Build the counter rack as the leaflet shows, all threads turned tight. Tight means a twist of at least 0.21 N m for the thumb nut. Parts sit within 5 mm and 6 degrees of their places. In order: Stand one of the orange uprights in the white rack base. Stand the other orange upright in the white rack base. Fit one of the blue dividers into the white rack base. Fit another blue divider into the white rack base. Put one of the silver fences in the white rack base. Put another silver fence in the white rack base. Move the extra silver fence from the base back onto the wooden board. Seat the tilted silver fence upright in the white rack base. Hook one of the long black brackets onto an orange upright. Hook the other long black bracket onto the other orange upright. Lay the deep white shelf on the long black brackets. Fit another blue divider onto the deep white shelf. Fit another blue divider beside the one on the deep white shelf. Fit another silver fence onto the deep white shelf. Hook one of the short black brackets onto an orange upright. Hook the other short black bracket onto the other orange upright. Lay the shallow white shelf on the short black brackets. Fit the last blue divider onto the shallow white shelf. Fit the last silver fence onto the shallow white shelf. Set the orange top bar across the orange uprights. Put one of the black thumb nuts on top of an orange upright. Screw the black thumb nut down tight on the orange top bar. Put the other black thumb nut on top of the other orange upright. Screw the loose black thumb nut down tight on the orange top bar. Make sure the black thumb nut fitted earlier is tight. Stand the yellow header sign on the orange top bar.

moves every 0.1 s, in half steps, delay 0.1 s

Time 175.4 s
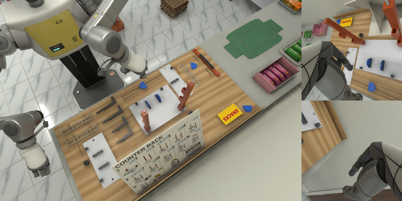C569 R376691243472587459569488428014t515530634i517572636m507547580r489543571e286669292 L476649335477594526405473513037t513486634i516413636m507453580r489457571e489578411

R504466519514484500500t499492500i500508500
R506478533520478500500t498490500i499510500
R509490543524474499500t498489500i500511500
R511500548524472499500t498489500i500511500
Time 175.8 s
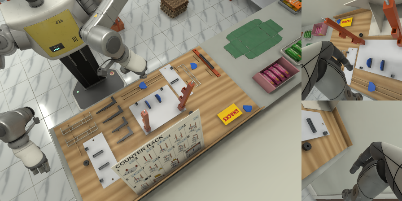C569 R377686247477591466578496437027t514521634i516581636m507547580r489543571e284664292 L476649335477594526405473513037t513486634i516413636m507453580r489457571e489578411

R510506550524472499500t498489500i500511500
R511510548526472499500
R511512548526474499500
R511512546526474499500
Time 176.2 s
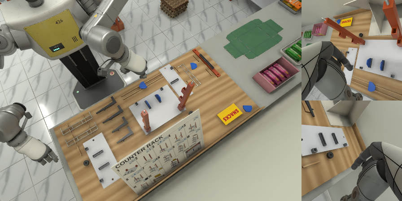C569 R379688258484596479589505454045t512509634i516593636m507547580r489543571e281661293 L476649335477594526405473513037t513486634i516413636m507453580r489457571e489578411

R513514548526472499500
R513516546526472499500
R513516546526472499500
R511518546526472499500
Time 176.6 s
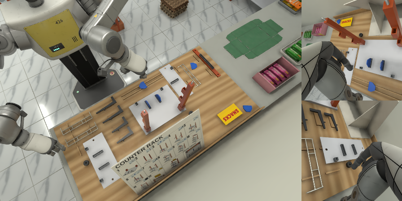C569 R382692268487599494596511475046t512508634i516593636m507547580r489543571e281661293 L476649335477594526405473513037t513486634i516413636m507453580r489457571e489578411

R511518546526474499500
R511518546524474499500
R513518546524472499500
R513518546526472499500
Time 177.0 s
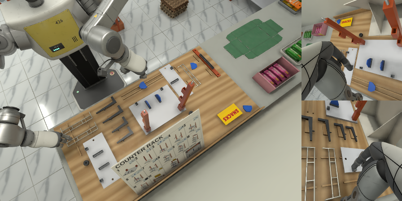C569 R384696278487599509599513497046t512508634i516593636m507547580r489543571e283663292 L476649335477594526405473513037t513486634i516413636m507453580r489457571e489578411

R511520544526472501500
R511522546524472501500
R511524544524474499500
R511526544526474499500
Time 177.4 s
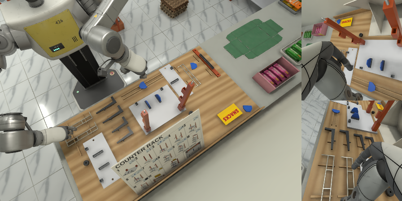C569 R386700286484596523598512517046t512508634i516593636m507547580r489543571e288667291 L476649335477594526405473513037t513486634i516413636m507453580r489457571e489578411

R511528542526472499500
R510530537524472501500
R507530531522476501500
R503532525518480500500
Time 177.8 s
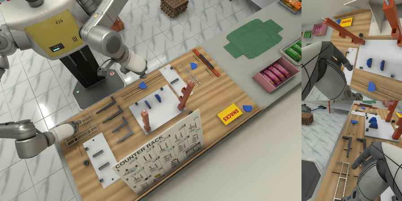C569 R389707296478590538591505541046t512508634i516593636m507547580r489543571e295673291 L476649335477594526405473513037t513486634i516413636m507453580r489457571e489578411

R498530516512486499500
R497526510506492501500
R497516506
hold
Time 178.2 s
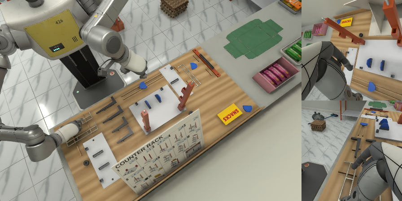C569 R389713299474587543587502549046t512508634i516593636m507547580r489543571e299678291 L476649335477594526405473513037t513486634i516413636m507453580r489457571e489578411

R500500502500500500500
hold
R500500502
R497510506
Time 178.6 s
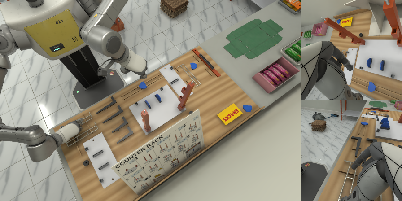C569 R388713299474586543587502549046t512508634i516593636m507547580r489543571e299679292 L476649335477594526405473513037t513486634i516413636m507453580r489457571e489578411

R495522509
R495528509
R495528506
R498522504
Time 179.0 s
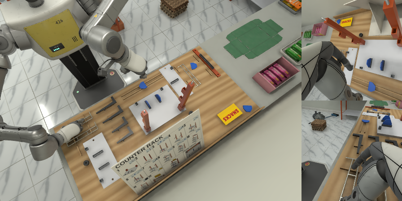C569 R388718300474586543587502549046t512508634i516593636m507547580r489543571e298681293 L476649335477594526405473513037t513486634i516413636m507453580r489457571e489578411

R500514502
R502506502
hold
hold
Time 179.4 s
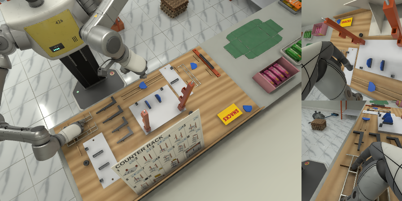C569 R388721300474586543587502549046t512508634i516593636m507547580r489543571e298683293 L476649335477594526405473513037t513486634i516413636m507453580r489457571e489578411

hold
hold
R498500502
hold
R500500502
hold
hold
hold
R500500502
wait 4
Rt500499499
R498500502
hold
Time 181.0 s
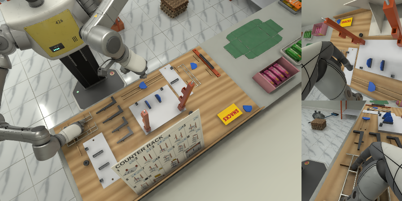C569 R388722300474587543587502549045t512509634i516593636m507547580r489543571e298683294 L476649335477594526405473513037t513486634i516413636m507453580r489457571e489578411

Rt500499500
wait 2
Rt500503501i500498500
Rt501505501i500497500
Ri500496500
Rt500502500i500496500
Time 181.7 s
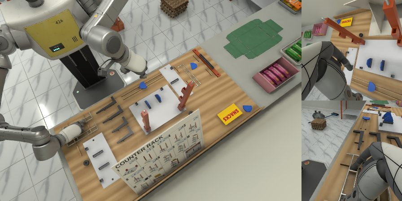C569 R387722300474587543587502549041t512513634i516591636m507547580r489543571e298683294 L476649335477594526405473513037t513486634i516413636m507453580r489457571e489578411

Rt499497500i500500499
Rt500502500i501496500m500500499r500500499
Rt500507500i501492500m500500497r500500497
Rt501511499i501489500
Rt500510499m500500497r500500497
Rt500507499i500494499m500500497r500500497
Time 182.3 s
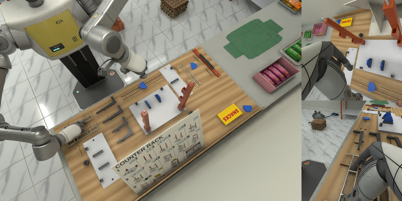C569 R387722300474587543587502549037t513514634i517588636m507547577r489543568e298683294 L476649335477594526405473513037t513486634i516413636m507453580r489457571e489578411

Rt500505499m500500497r500500497
R500500502t500504500i500496500m500500497r500501497
Rt500507500i500494500m500500497
Rt500508500i500493500r500501499
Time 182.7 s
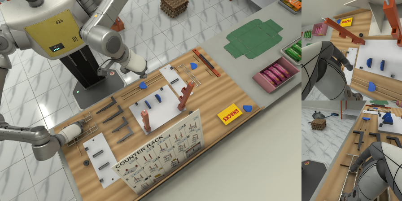C569 R387722300474587543587502549034t513516634i517585635m507547574r489544565e298683294 L476649335477594526405473513037t513486634i516413636m507453580r489457571e489578411

Rt501509499i500492499r500501499
Rt500510499i500492499m500501498r500501498
R498502502t500508499i500491499m500501498
Rt500509499i500490499m500501497r500501498
Rt500508499r500501498
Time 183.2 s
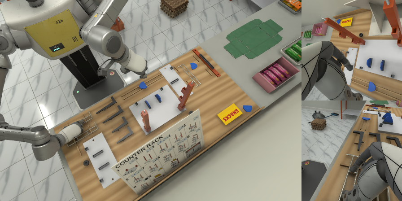C569 R387721300474587543587502549028t514521634i517582635m507548571r489545563e298683293 L476649335477594526405473513037t513486634i516413636m507453580r489457571e489578411

Rt500508499
Rt500508498m500500499
R498496502t500508498
R498482502t500508498
R503468506498500498500t500509499
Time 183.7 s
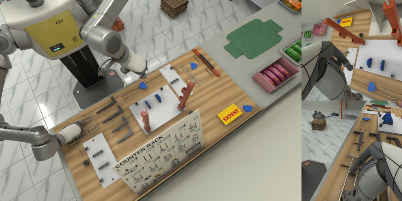C569 R387721300474586543587502549029t514520634i516581636m507549568r489546561e298683293 L476649335477594526405473513037t513486634i516413636m507453580r489457571e489578411

R513456512493500493500t500509499
R526450521487500490500t500509499
R537448528481500488500t500509499
R550446538478500485500t500509499
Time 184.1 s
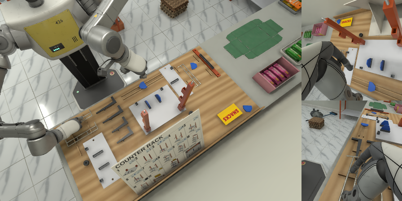C569 R390713302478590538587501549029t514520634i516581636m507549568r489546561e298680292 L476649335477594526405473513037t513486634i516413636m507453580r489457571e489578411

R560444543474500483500t500509498
R567444550472500483500t500509498
R574444555470500480500t500509498
R576448557468502478500t500509499
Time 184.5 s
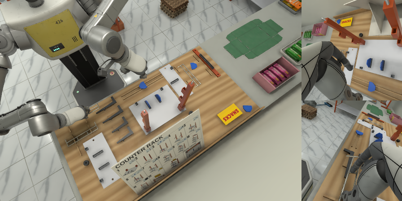C569 R403702310488597521587500549029t514520634i516581636m507549568r489546561e304677290 L476649335477594526405473513037t513486634i516413636m507453580r489457571e489578411

R578452557468502478500t500509499
R580456559468500478500t500509499
R580462559470500478500t500509499
R582470560470500478500t500509499
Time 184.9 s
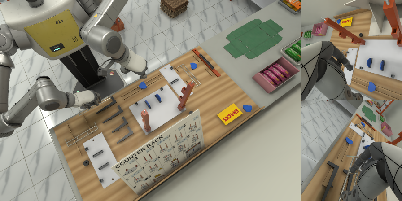C569 R420692320503600498587499549029t514520634i516581636m507549568r489546561e320675287 L476649335477594526405473513037t513486634i516413636m507453580r489457571e489578411

R584478560468500478500t500509499
R586486562468500478500t500509498
R587494562468500480500t500509498
R587502562468500480500t500509498
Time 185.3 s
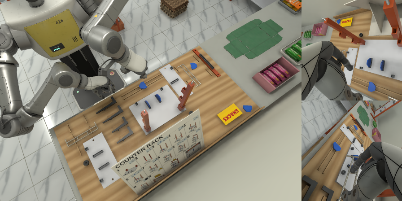C569 R441687333519594473587497549029t514520634i516581636m507549568r489546561e341675289 L476649335477594526405473513037t513486634i516413636m507453580r489457571e489578411

R587510562466500478500t500509499
R586518558466500478500t500509499
R586526556468500478500t500509499
R587532550468500478500t500509499
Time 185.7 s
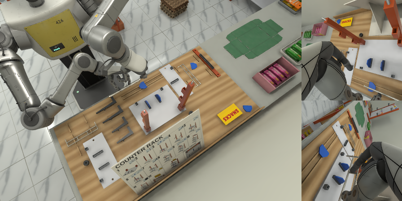C569 R461689345532582452587496550029t514520634i516581636m507549568r489546561e362678298 L476649336477594526405473513037t513486634i516413636m507453580r489457571e489578411

R588540544466500478500t500509499
R583548530468500480500t500509498
R575556511470500480500t500509498
R558560488474498483500t500509498
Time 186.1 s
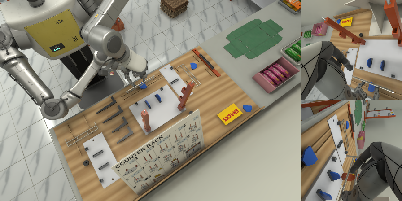C569 R480697352542564435586495551029t514520634i516581636m507549568r489546561e377682310 L476649336477594526405473513037t513486634i516413636m507453580r489457571e489578411

R539556474478498485500t500509499
R524546468485500490500t500509499
R513534471t500509499
R506520483t500509499
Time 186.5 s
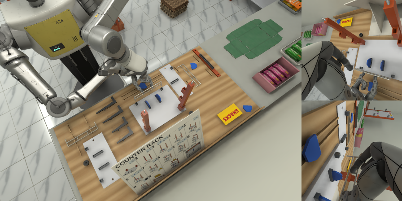C569 R488707348547551428585494552029t514520634i516581636m507549568r489546561e378688315 L476649335477594526405473513037t513486634i516413636m507453580r489457571e489578411

R501508492t500509499
Rt500509499
Rt500509498
Rt500509498
Rt500509498
Rt500509499
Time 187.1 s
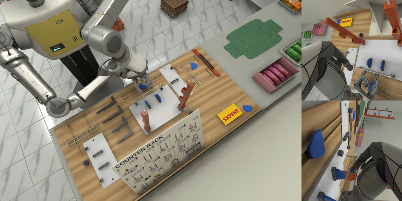C569 R489708346547551428585494552029t514520634i516581636m507549568r489546561e377689315 L476649336477594526405473513037t513486634i516413636m507453580r489457571e489578411

R496498498t500509499
Rt500509499
Rt500509499
Rt500509499
Rt500509499
Rt500509498
R498502504496500500500t500509498
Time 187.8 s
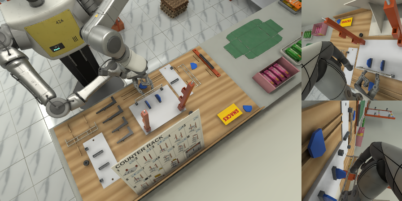C569 R489709346547551428585494552029t514520634i516581636m507549568r489546561e377689314 L476649336477594526405473513037t513486634i516413636m507453580r489457571e489578411

R499506506494500499500t500509498
R499508506494500499500t500509499
R498508504t500509499
R498510502t500509499
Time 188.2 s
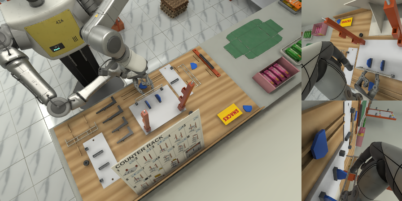C569 R489710346547548426585496552029t514520634i516581636m507549568r489546561e377690315 L476649336477594526405473513037t513486634i516413636m507453580r489457571e489578411

R498510502t500509499
R498510502t500509499e500500500
R498510500t500510499
R498512498t500510499
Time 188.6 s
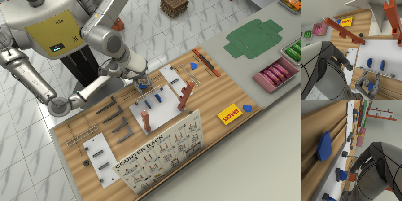C569 R489712347547548426585496552029t514520634i516581635m507549568r489546561e377691316 L476649336477594526405473513037t513486634i516413636m507453580r489457571e489578411

R498512500t500510498
R498496500t500510498
Rt501510498i501491498
Rt500507500
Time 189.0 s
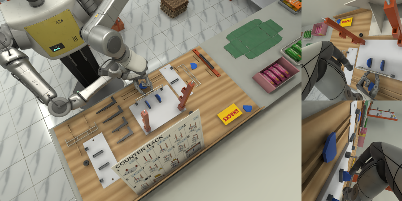C569 R489714347547548426585496552016t515528633i517573634m507549568r489546561e377692316 L476649335477594526405473513037t513486634i516413636m507453580r489457571e489578411

Rt500506500
Rt499504500i500496500
Rt499504499i500496500
Rt499504499i500496500
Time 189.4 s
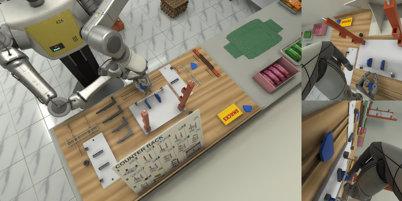C569 R489713347547548426585496552006t516535632i518567633m507549568r489546561e377691316 L476649336477594526405473513037t513486634i516413636m507453580r489457571e489578411

Rt499504499i500496499
R493498505t499495502i499505502m500499512r500497511
R488498515t499497503i499503503
R484498520
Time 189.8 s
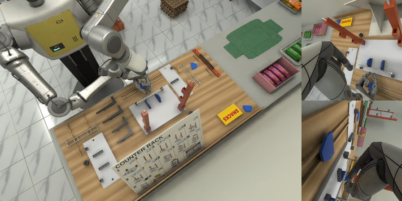C569 R489713347547548426585496552001t517538632i517563633m507548570r489545563e377691316 L476649336477594526405473513037t513486634i516413636m507453580r489457571e489578411

R483498522t500502501i500497501
R488498519t501505500i501494500m500500501
R493498509t501506500i501493500
Rt501505500i501493500
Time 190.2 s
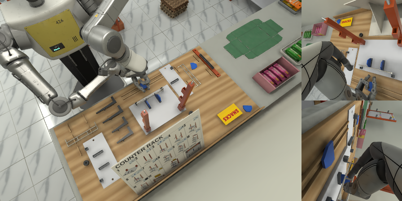C569 R486713351547548426585496552002t516537635i517564636m507547580r489543571e377693317 L476649336477594526405473513037t513486634i516413636m507453580r489457571e489578411

Rt501505500i501493499
Rt500503500i500496499
Rt499496500i499505500
Rt499493500i498511501
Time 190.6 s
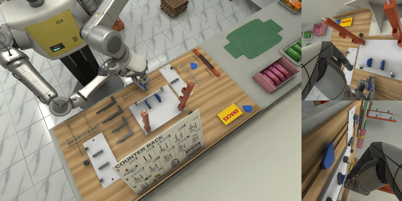C569 R486713351547548426585496552000t517542635i518557636m507547580r489543572e377693317 L476649336477594526405473513037t513486634i516413636m507453580r489457571e489578411

Rt498490499i498513500
Rt498489499i499512499
Rt498489500i500511499
Rt498488500i500511500
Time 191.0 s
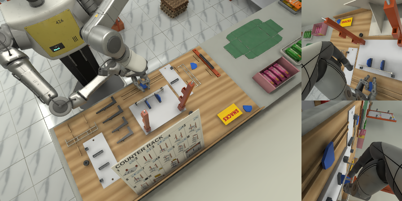C569 R486713351547548426585496552007t516535634i516568636m507547580r489543572e377693317 L476649336477594526405473513037t513486634i516413636m507453580r489457571e489578411

Rt498489500i500511500
Rt498489500i500511500
Rt498489500i500511500
Rt498489500i500511500
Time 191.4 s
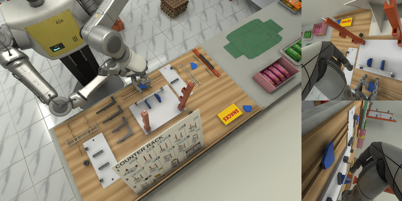C569 R486713351547548426585496552030t513519634i516583635m507547580r489543572e377693317 L476649336477594526405473513037t513486634i516413636m507453580r489457571e489578411

Ri500507500
hold
hold
hold
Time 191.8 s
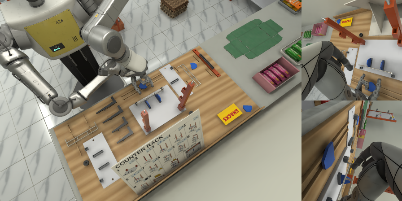C569 R486713351547548426585496552046t512508634i516593636m507547580r489543572e377693317 L476649336477594526405473513037t513486634i516413636m507453580r489457571e489578411

hold
R503502490504502500500
R511506477508502503500
R516506468508502503500
R518504466506502501500
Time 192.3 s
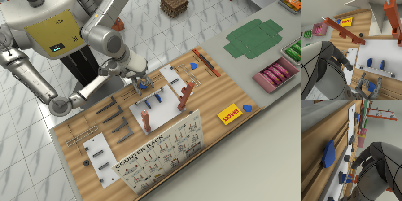C569 R487714350546550427586495551046t512508634i516593635m507547580r489543572e377693317 L476649336477594526405473513037t513486634i516413636m507453580r489457571e489578411

R513502473504500500500
R508500481502500500500
R503498490e501490494
hold
